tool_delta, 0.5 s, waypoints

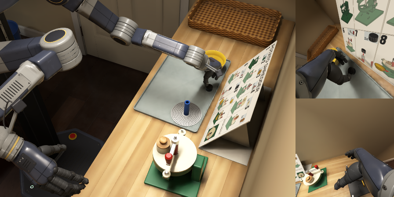R -209 777 434, 56 74 37, 55 1 -84, 96, tips 15 -12 123, 21 106 124, 4 106 125, -13 107 122, -28 104 102. L 239 1130 1031, 0 100 0, -71 0 -70, 40, tips 15 -19 124, 24 -74 125, 6 -74 126, -10 -40 66, -21 -39 60. Base. Camera 1997, -2 77 64, 100 3 0

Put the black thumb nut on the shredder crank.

R500500500 L498500532500500500495t500496500i500505500m500505500r500499499l500500500 B500500500
